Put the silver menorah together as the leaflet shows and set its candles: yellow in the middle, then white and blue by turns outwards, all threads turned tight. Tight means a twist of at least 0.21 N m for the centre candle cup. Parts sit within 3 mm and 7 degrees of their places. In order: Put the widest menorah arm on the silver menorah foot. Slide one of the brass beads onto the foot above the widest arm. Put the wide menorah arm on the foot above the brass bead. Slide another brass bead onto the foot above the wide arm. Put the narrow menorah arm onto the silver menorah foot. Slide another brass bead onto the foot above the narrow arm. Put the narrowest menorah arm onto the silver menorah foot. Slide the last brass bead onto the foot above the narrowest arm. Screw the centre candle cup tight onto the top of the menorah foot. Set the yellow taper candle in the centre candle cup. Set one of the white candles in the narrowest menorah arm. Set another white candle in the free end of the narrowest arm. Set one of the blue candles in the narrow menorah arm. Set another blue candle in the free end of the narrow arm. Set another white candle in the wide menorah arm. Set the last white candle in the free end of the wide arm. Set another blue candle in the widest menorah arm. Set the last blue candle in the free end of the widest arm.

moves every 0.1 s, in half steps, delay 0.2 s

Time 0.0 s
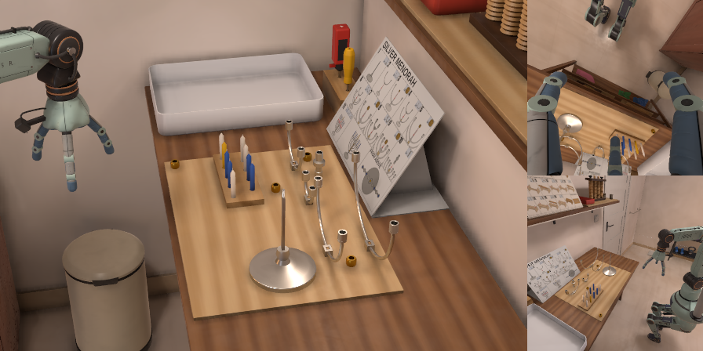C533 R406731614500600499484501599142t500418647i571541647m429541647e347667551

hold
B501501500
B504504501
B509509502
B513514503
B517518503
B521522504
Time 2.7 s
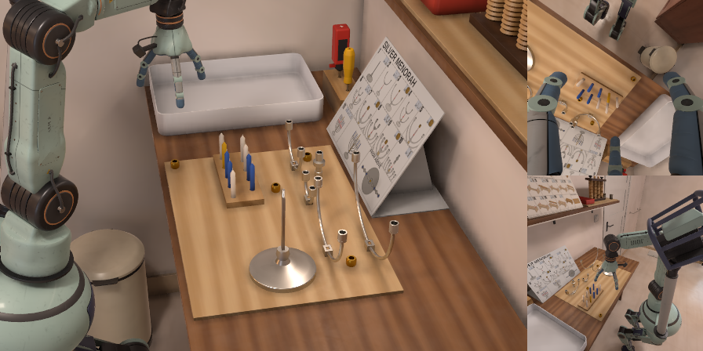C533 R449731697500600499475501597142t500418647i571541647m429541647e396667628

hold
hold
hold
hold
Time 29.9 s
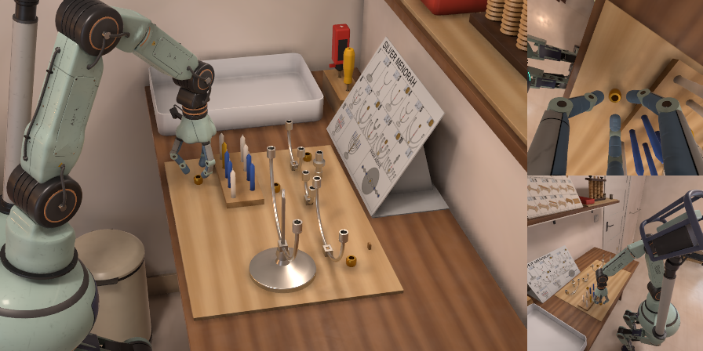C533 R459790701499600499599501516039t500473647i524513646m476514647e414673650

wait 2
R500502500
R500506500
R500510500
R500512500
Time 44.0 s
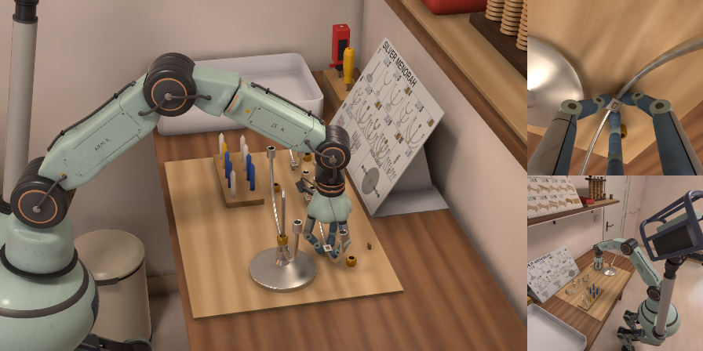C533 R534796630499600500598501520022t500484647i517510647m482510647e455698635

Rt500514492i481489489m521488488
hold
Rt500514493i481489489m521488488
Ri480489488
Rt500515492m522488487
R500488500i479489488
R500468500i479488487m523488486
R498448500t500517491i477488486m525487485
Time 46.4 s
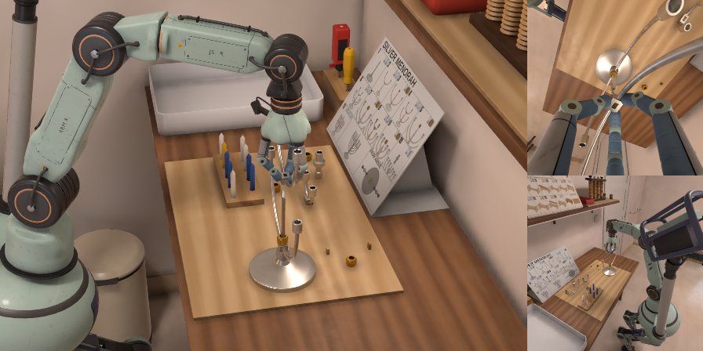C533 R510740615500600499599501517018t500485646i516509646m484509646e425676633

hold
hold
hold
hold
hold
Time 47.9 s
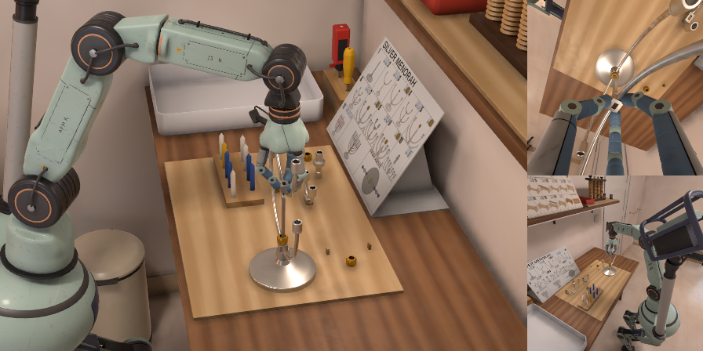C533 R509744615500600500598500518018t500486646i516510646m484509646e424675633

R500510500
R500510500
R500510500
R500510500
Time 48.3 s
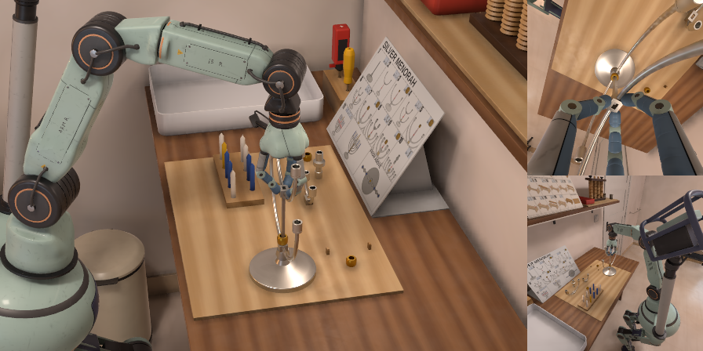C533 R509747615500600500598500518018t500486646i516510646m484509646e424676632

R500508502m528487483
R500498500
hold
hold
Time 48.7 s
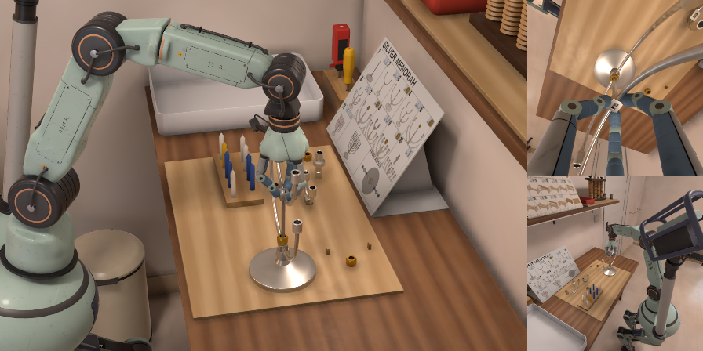C533 R509749615500600500598500518018t500486646i516509646m484509647e425676633

Rt500518490i474488483m529487481
hold
hold
hold
R500494502
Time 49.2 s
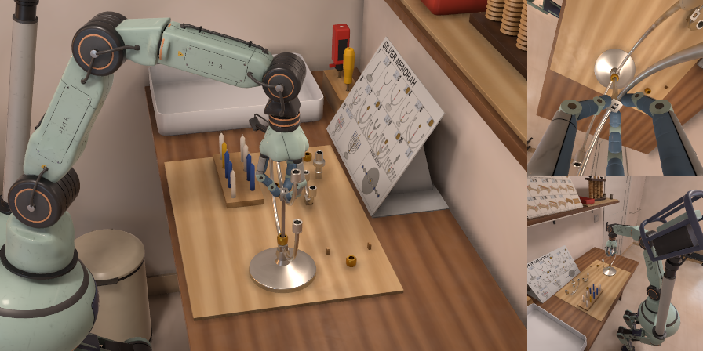C533 R509748615500600500598500518018t500486646i516510646m484509647e424676632

R500492502
R498494502500498502500
R498500502500496502500
R498506500
R498508500
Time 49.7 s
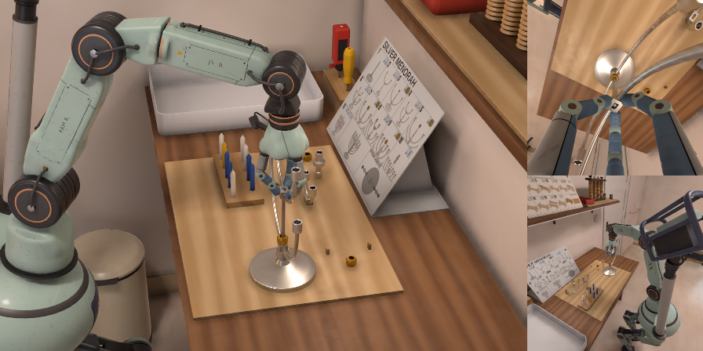C533 R509747615500600500598500518018t500486646i516510646m484509647e425676633

R500508500
hold
hold
hold
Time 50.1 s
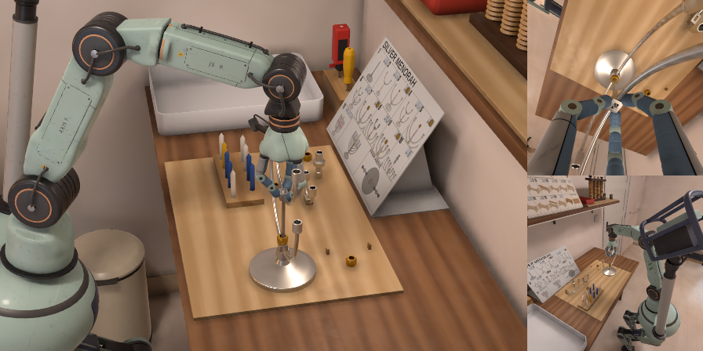C533 R509749615499600500598501519018t500486645i515510646m484509647e425676632

R500516500
R500534500
R500548500
R498554500
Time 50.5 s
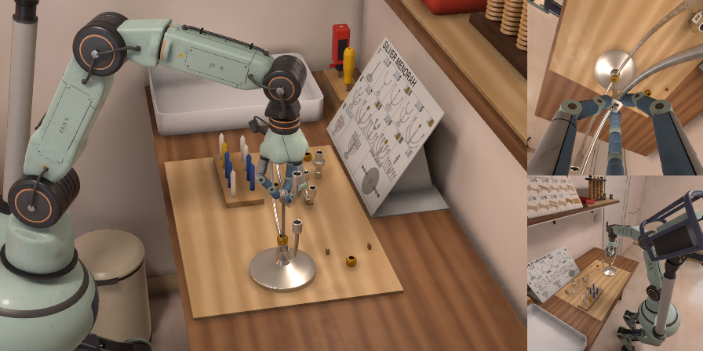C533 R509751615499600500598501519018t500486645i515510646m484509647e425676632

R498558500
R500556500
R500546500
R500532500
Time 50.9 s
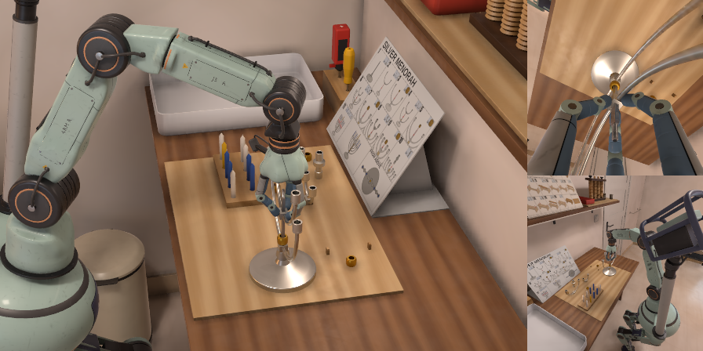C533 R509762615499600500598501519018t500486645i515510646m484509647e427677632

R500516500
hold
Rm529488481
hold
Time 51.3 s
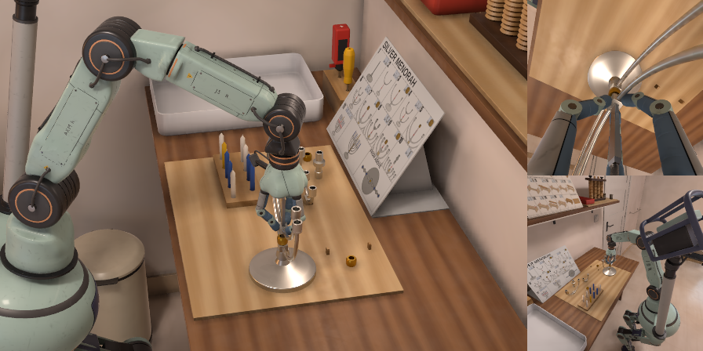C533 R509770615499600500598501519018t500486645i515510646m484509647e429678632

R500500500t500513493i480490488m523490487
Rt500505498i493497497m508497497
Rt500499500i501500500m499500500
Rt500497500i502501500m497501500
Rt500495500i504502500m496502500
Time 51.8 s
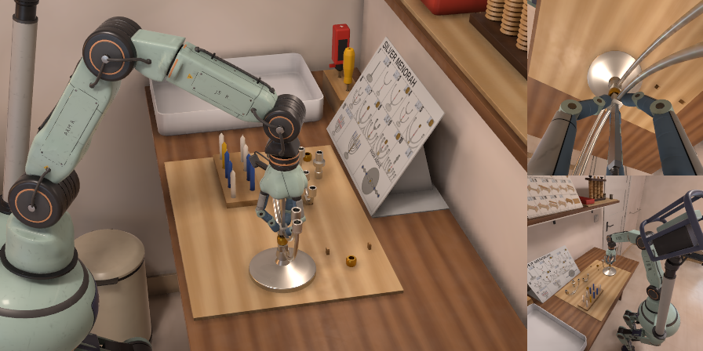C533 R509770615499600500598501519020t500485646i516510646m483510647e429678632

Rt500493500i504502500m496502499
Ri502501500m498502499
Rm499501500
hold
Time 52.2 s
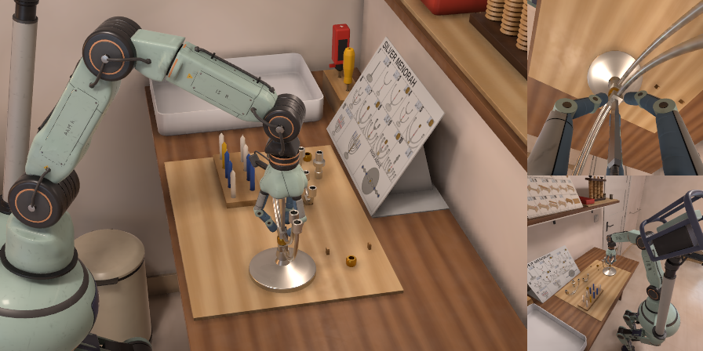C533 R509770615499600500598501519030t500478646i520512646m479512647e429678632

Rt500499500i501500500
hold
Rt500499501
hold
R500496500
R500474500
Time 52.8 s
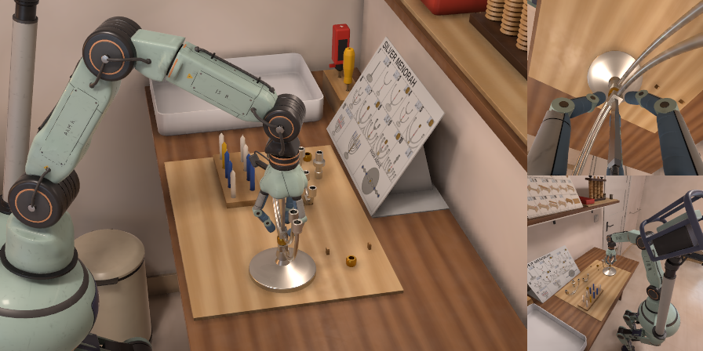C533 R509770615499600500598501519033t500476647i521512646m479512647e429678632

R500448500t500497500i502501501m498501500
R502424500
R506404501
R513396503498498500500
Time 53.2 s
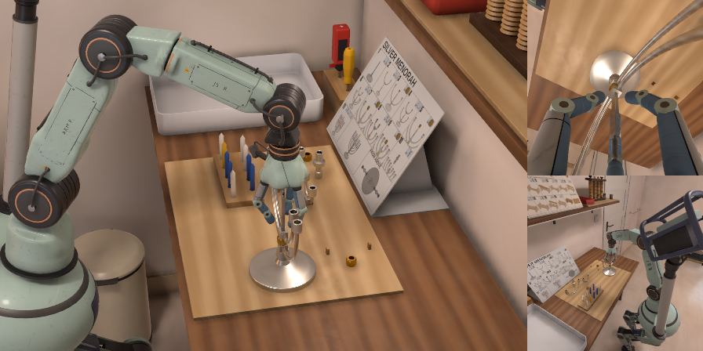C533 R509762615499600500598501519036t500474647i522513647m478513647e428677632

R519396504498494500500
R534416505500484500500
R551442508500474500500
R568484510500468500500
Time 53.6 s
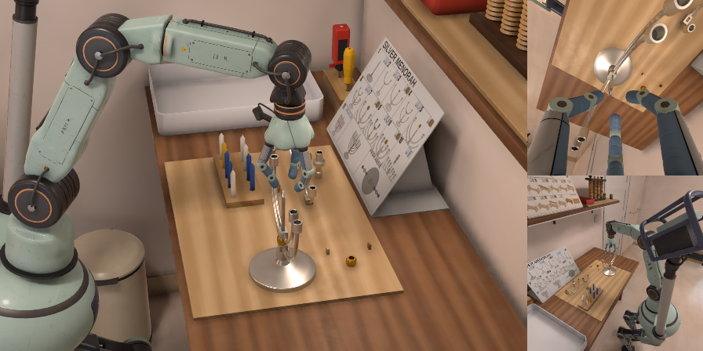C533 R512740616500600499597500523038t500473647i523513647m477513647e426677632

R576524512500464500500
R576554510500462502500
R570570510500462500500
R563578509500464498500
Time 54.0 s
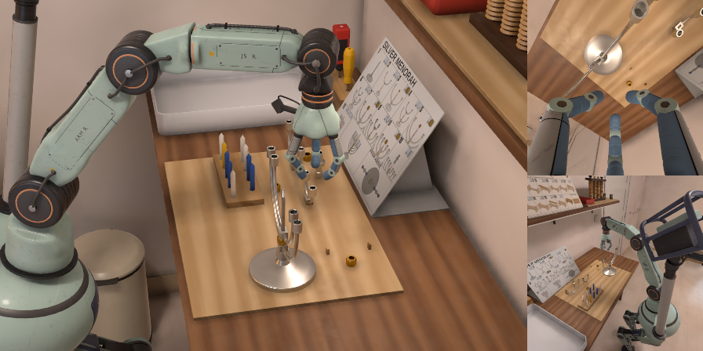C533 R527739618499600499589501546038t500473647i523513647m477514647e439685631

R555580511500464498500
R549588508500462500500
R538592506500462500500
R528594504500462498500
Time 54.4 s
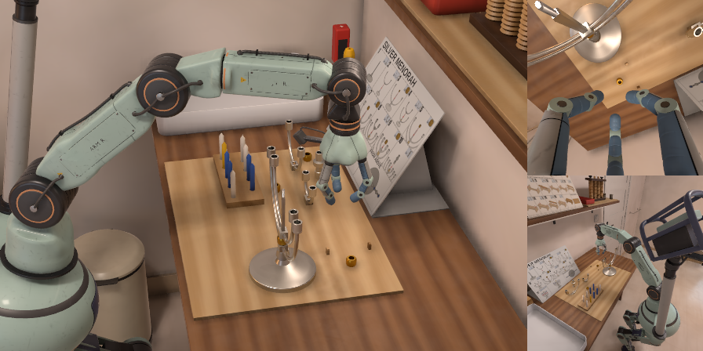C533 R540756620499600499573501569038t500473647i523513647m477514647e453696630

R517594503500462498500
R511594502500464500500
R508588500500468500500
R504572501500476500500
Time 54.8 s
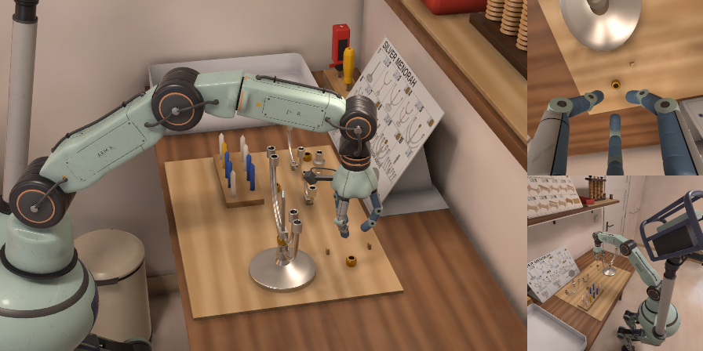C533 R545776620499600499550501586038t500473647i523513647m477514647e459704630

R500546500500486498500
R500524500500494498500
hold
R500500500
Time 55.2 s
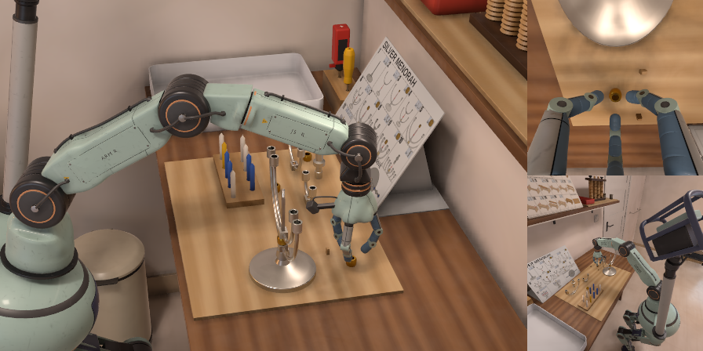C533 R546790620499600499536501593038t500473647i523513647m477514647e462708630

hold
hold
hold
R500502500
R500508500502500502500
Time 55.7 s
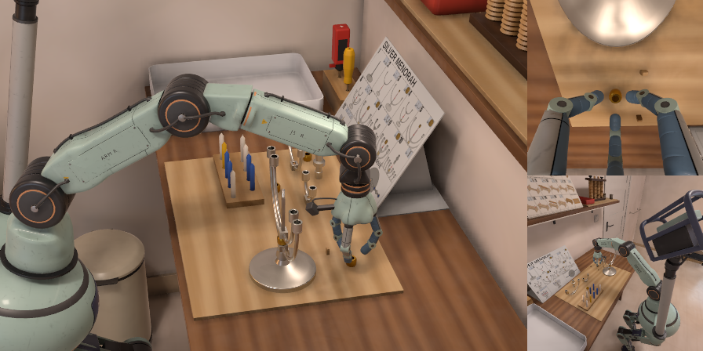C533 R546790620500600499536501593038t500473647i523513647m477514647e462708630

R500512500
R500510498
R500510500
R500512500
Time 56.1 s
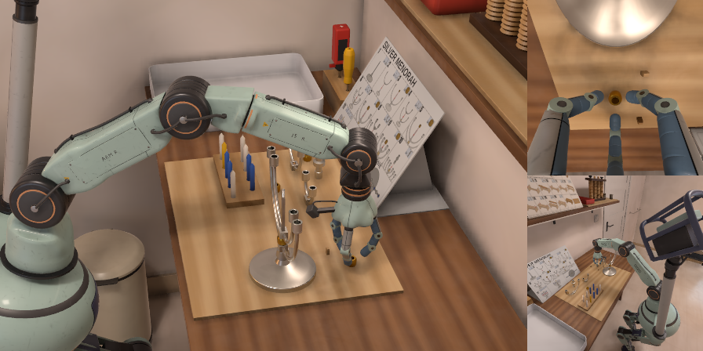C533 R546792620499600500536501593038t500473647i523513647m477514647e462709630

R500512500
R500512500
R500512500
R500508500
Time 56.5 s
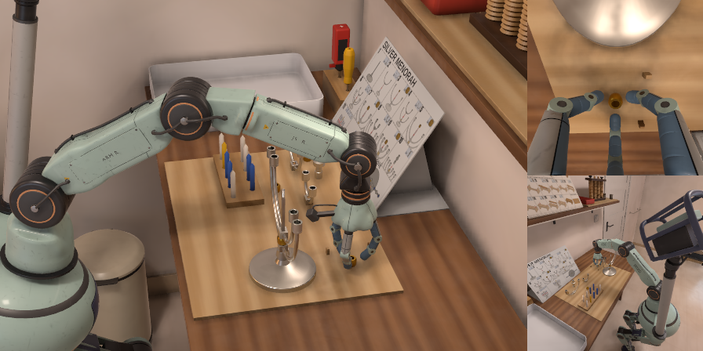C533 R546794620499600500536501593038t500473647i523513647m477514647e463709630

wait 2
Rt500503500i497498500m503498500
Rt500506500i495497500m505497500
Rt500506500i495497500m505497500
Rt500506500i495497500m505497500
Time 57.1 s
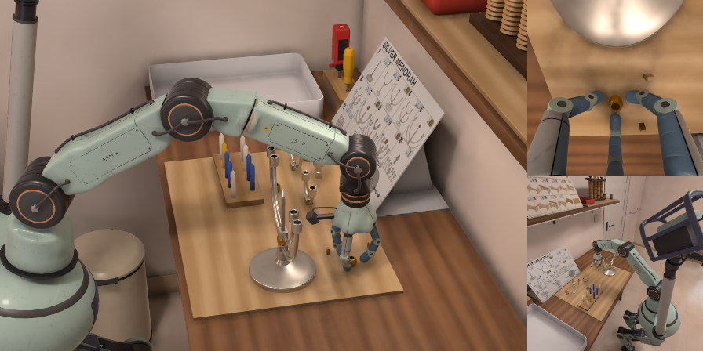C533 R546796620499600500536501593038t500473647i523513647m477513647e463710630

Rt500506500i495497500m505497500
Rt500506500i495497500m505497500
Rt500506499i494497499m505497499
Rt500504498i495497497m505497497
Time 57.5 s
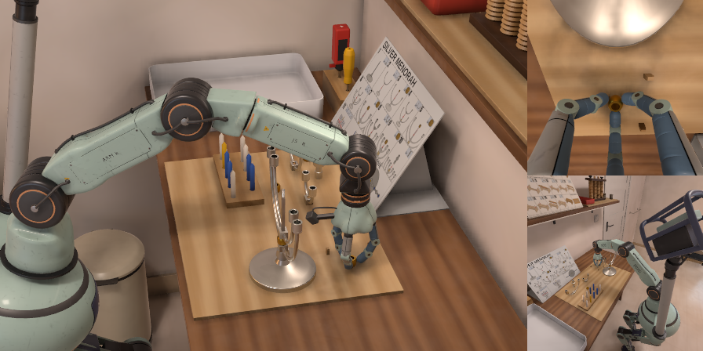C533 R546796620499600500536501593022t500481647i516509647m483510647e463710630

Rt500508496i489493494m511494494
Rt500512493i483490490m517490490
Rt500513493i483490490m517490490
hold
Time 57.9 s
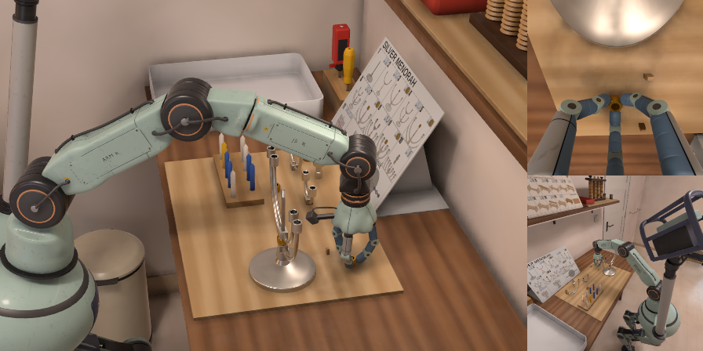C533 R546796620499600500536501593018t500484647i515508647m485509647e463710630

Ri483491490
Rt500512494
hold
hold
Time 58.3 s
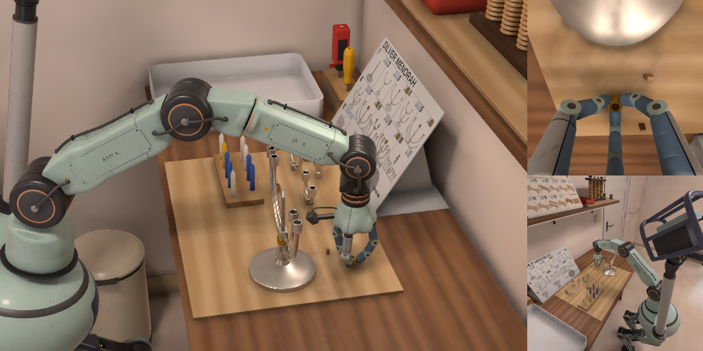C533 R546796620499600500536501593017t500484646i514508647m486508647e463710630

R500484500500494500500
R500464500500488500500
R498440500500480500500
R494422499500470500500
R489414498500464500500
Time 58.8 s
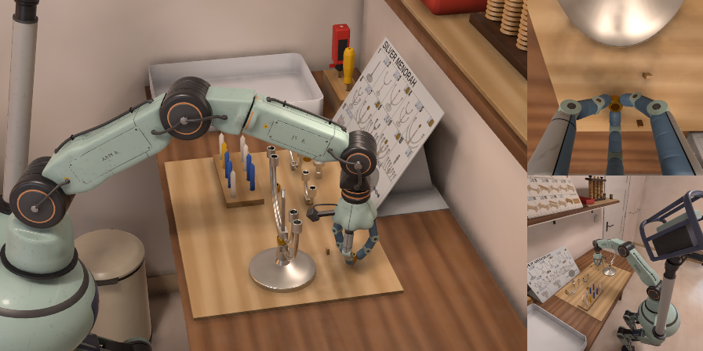C533 R546792620499600500532501595017t500484646i514508647m485508647e462709630

R485412497500462500500
R479412496500462500500
R472416496500464500500
R464420495500464500500
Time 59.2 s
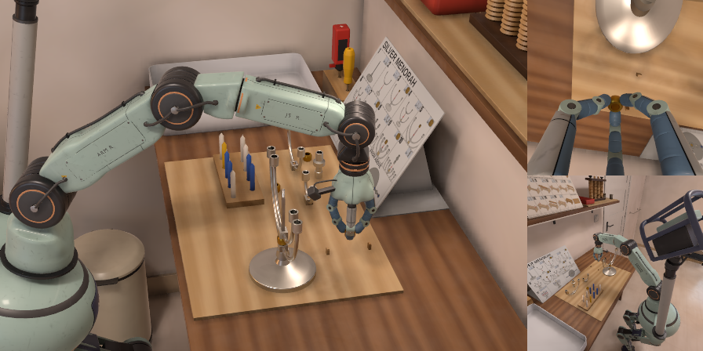C533 R544774620500600500507500600017t500484646i514508647m485508647e458702630

R454422494500462502500
R445430491498462502500
R436438489498462500500
R428446489500464500500
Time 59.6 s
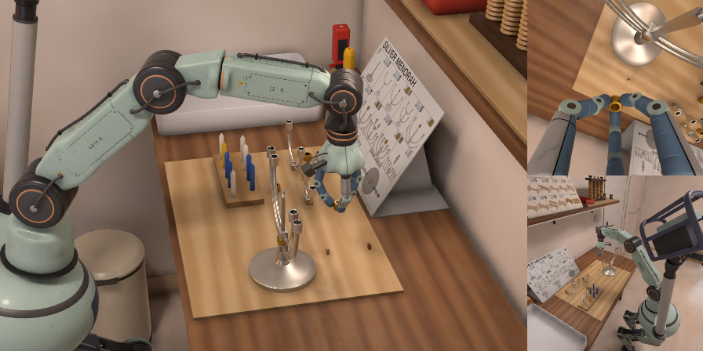C533 R536757619500600500479500598017t500484646i514508647m485508647e450693630

R424452488500464502500
R426458487500464502500
R432464490500466502500
R447478491500476500500
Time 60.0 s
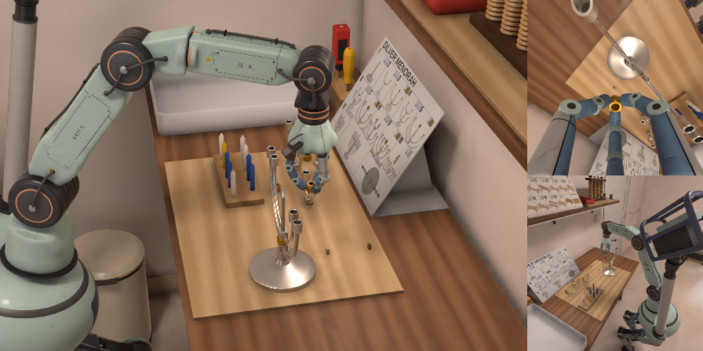C533 R521744617500600499453500588017t500484646i514508647m485508647e435682631

R468496495498486500500
R485504497498492502500
hold
R500500500
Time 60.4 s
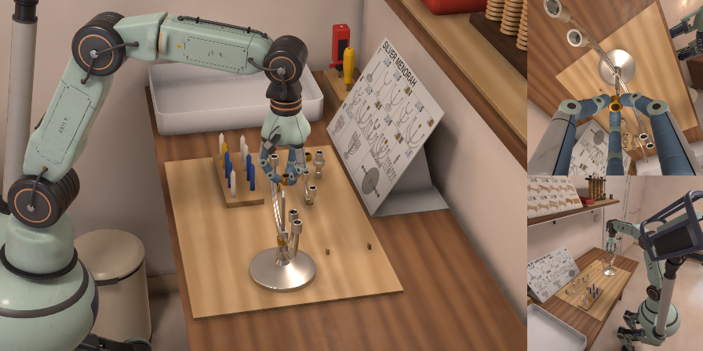C533 R510740615500600499437501578017t500484646i514508647m485508647e424675632

hold
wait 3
R500502500
R500506502
R498510502498500498500
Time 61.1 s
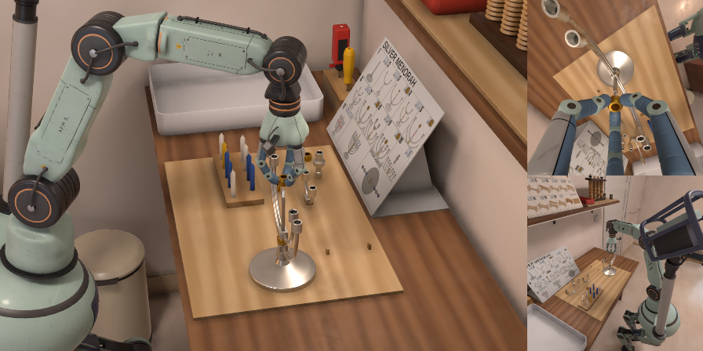C533 R509740615499600499436500577017t500484646i514508647m485508647e424675633

R498510502
R500510502
R502512500
R500512500
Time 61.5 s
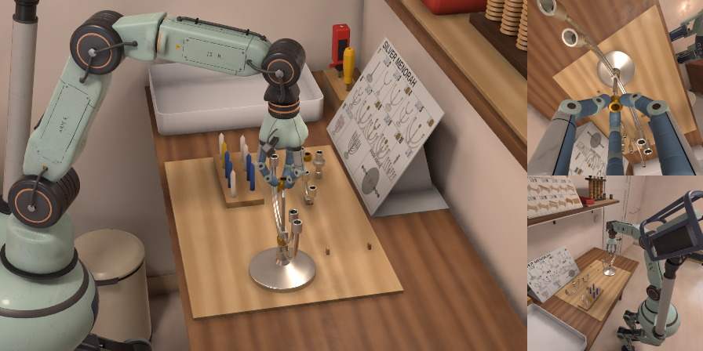C533 R509742615500600498436501577017t500484646i514508647m485508647e424675633

R500510500
R500510500
R500512500
R500512500
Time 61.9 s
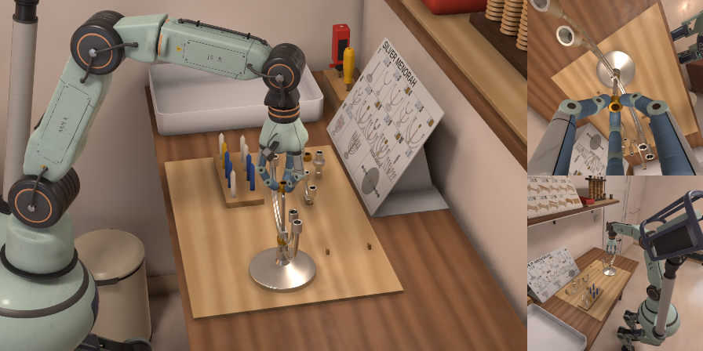C533 R509744615500600498436501577017t500484646i514508647m485508647e424675633

R500512500
R500512500
R500510500
R500510500
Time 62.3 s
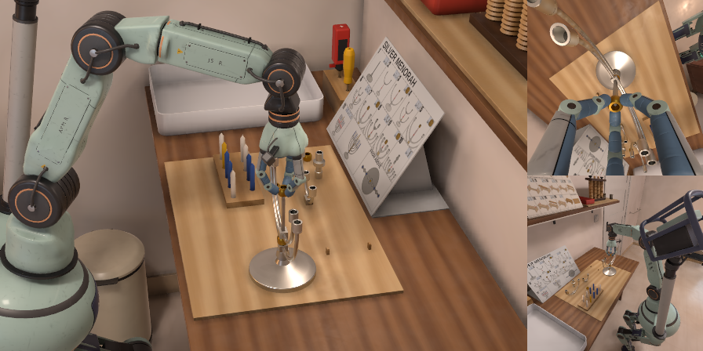C533 R509747615500600498436501577017t500484646i514508647m485508647e424675633

hold
R500502500
hold
hold
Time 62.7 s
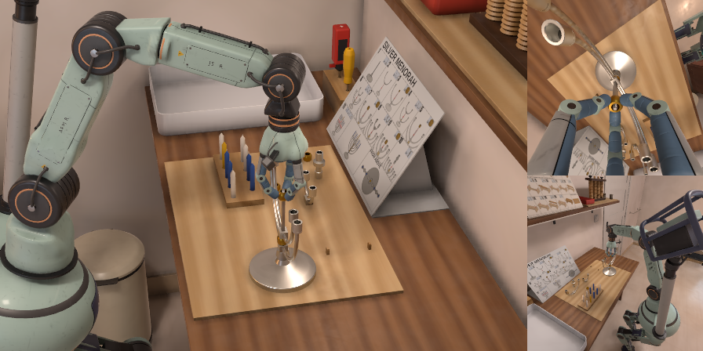C533 R509749615500600498436501577017t500484646i514508647m485508647e424676633

R500516500
R500534500
R500546500502500502500
R500552500
R500556500
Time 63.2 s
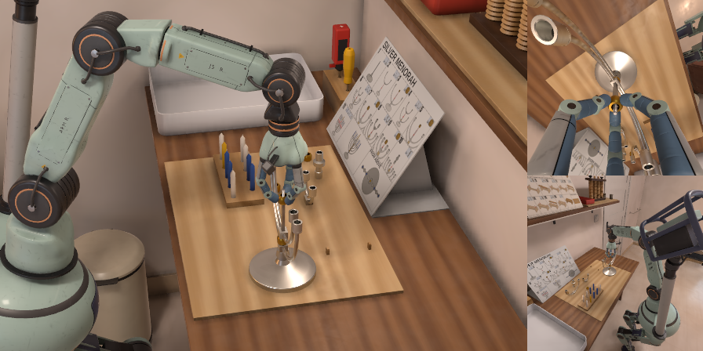C533 R509753615500600498436501577017t500484646i514508647m485508647e425676633

R500554500
R500544500
R500530500
R498516500
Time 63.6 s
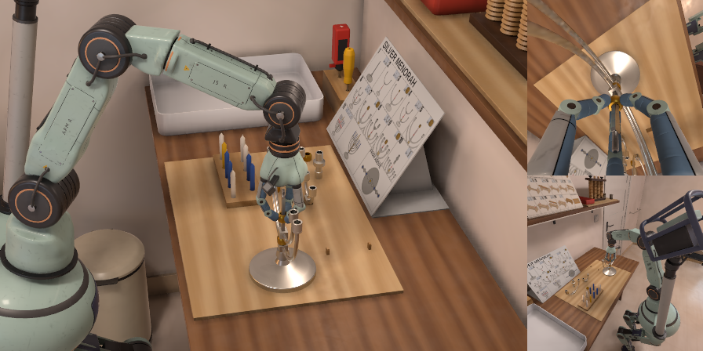C533 R509764615499600499436500577017t500484646i514508647m486508646e428677632

hold
hold
Rt500509496i487493493m513493493
Rt500503499i495498498m505498498
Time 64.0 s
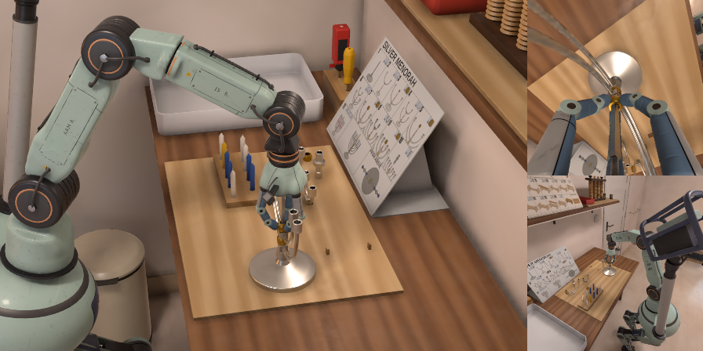C533 R509768615499600499436500577017t500484646i514508647m485508646e429678632

Rt500499500i501501500m499501500
Rt500497500i503502500m497502500
R500500500502500500500t500495500i504502500m496502500
Rt500493500i506504500m494503500
Rt500495500i505503500m496503500
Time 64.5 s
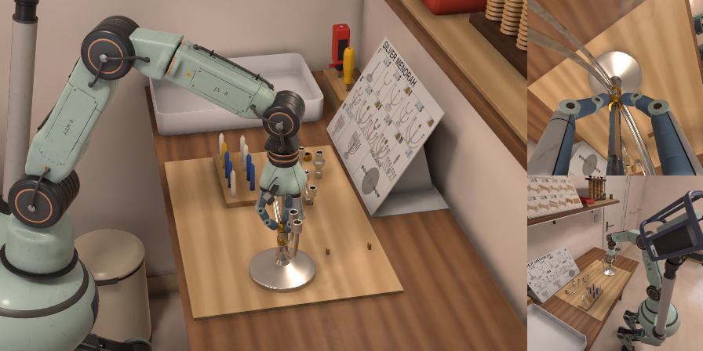C533 R509768615499600499436500577021t500482647i516509647m484509647e428678632

Ri503502500m498502500
hold
hold
R500476500
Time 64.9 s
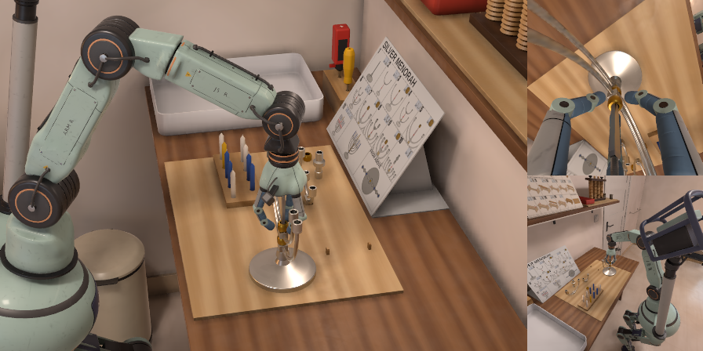C533 R509768615500600500436500577034t500475647i522513647m479512647e428678632

R500448500t500494500i505503500m495503500
R501422504t500491500i507504500m492504500
R502404510t500493500
R503396522m496502500
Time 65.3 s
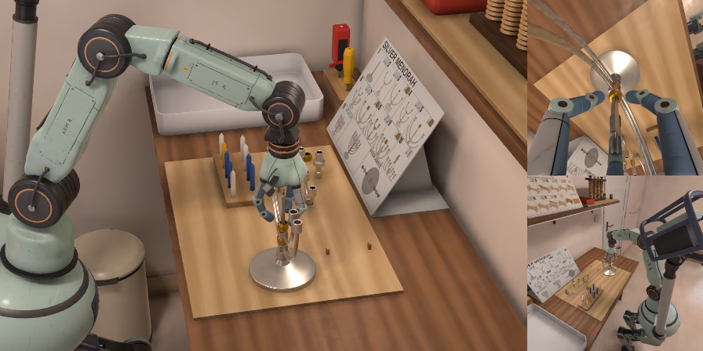C533 R509761615500600500436500577039t500472647i524514647m477514647e427677632

R501400535
R503410553
R505428573
R509454592500510500500
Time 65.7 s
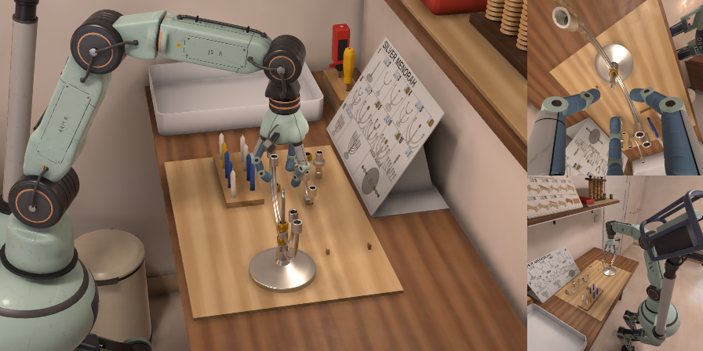C533 R509739621500600500436500577050t500467647i528517647m471517647e424675634

R510480602500520500500
R508496607500524502500
R509504609502526502500
R508510607502528500500
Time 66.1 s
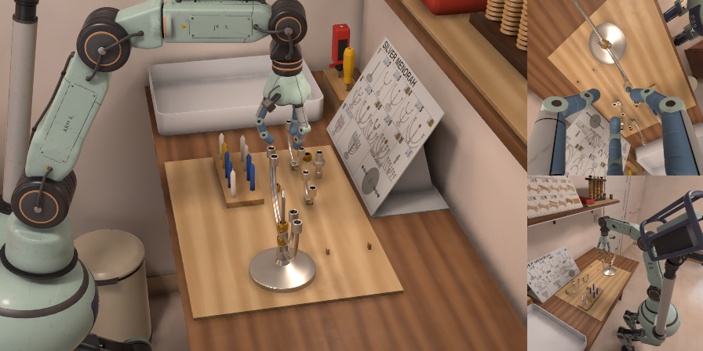C533 R511730641500600499444501583050t500467647i529517647m471517647e424676637

R509514609502528500500
R509518610502526500500
R510524606502526500500
R510528604502528500500
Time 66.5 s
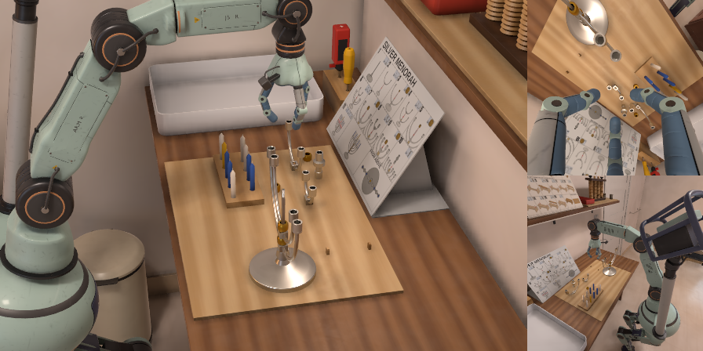C533 R513733665499600499462501592050t500467647i529517647m471517647e429679643

R507534601502528500500
R507544601502528500500
R508550594502526500500
R509560588500526500500
